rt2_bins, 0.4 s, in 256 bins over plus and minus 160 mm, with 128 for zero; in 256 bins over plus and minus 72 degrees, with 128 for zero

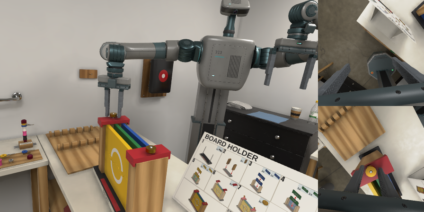R 481 -546 287, 0 0 -100, 2 100 0, 42. L 504 134 496, 0 0 -100, 0 -100 0, 128. Base. Camera 1304 -317 551, -97 -4 -24, -6 99 10

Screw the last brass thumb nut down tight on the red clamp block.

0 128 128 128 128 128 129 251 128 128 128 128 128 128 0 128 128 128
